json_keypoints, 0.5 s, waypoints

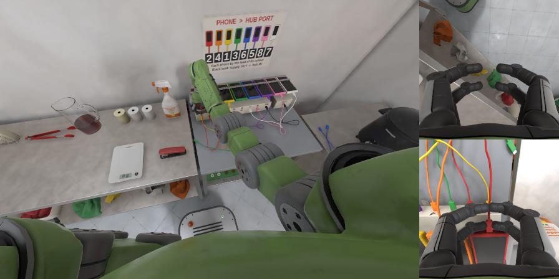R 671 -85 124, 0 0 -100, 0 100 0, 0, tips 18 -6 131, 18 6 131, -18 12 130, -18 -12 130. L 174 555 103, 0 0 -100, -71 71 0, 21, tips 18 18 131, 18 -18 130, -18 -19 130, -18 19 131. Base. Camera 97 -13 735, 52 -11 -85, -20 -98 0
{"right": {"points": [671.2, -85.0, 244.4, 670.8, -94.5, 124.4, 670.8, -74.5, 124.5], "thumb": [18.3, -5.7, 130.7], "index": [18.4, 6.5, 131.3], "middle": [-18.4, 11.6, 130.3], "ring": [-18.4, -11.9, 130.3]}, "left": {"points": [174.0, 555.1, 223.4, 159.9, 569.7, 103.4, 188.8, 540.9, 103.4], "thumb": [18.4, 18.5, 130.7], "index": [18.4, -18.4, 130.3], "middle": [-18.4, -18.8, 130.3], "ring": [-18.4, 18.7, 130.6]}, "base": [0.0, 0.0, 0.000]}

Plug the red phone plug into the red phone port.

{"right": {"points": [671.2, -85.0, 246.9, 670.8, -95.0, 126.9, 670.7, -75.0, 126.9], "thumb": [18.8, 17.4, 109.0], "index": [18.4, -27.7, 97.0], "middle": [-18.4, -21.2, 100.2], "ring": [-18.4, 21.3, 99.9]}, "left": {"points": [175.1, 554.9, 223.3, 161.0, 569.4, 103.3, 189.6, 540.9, 103.3], "thumb": [18.4, 17.7, 130.1], "index": [18.4, -18.5, 130.2], "middle": [-18.4, -19.1, 130.2], "ring": [-18.4, 19.5, 130.4]}, "base": [0.3, 0.0, 0.000]}
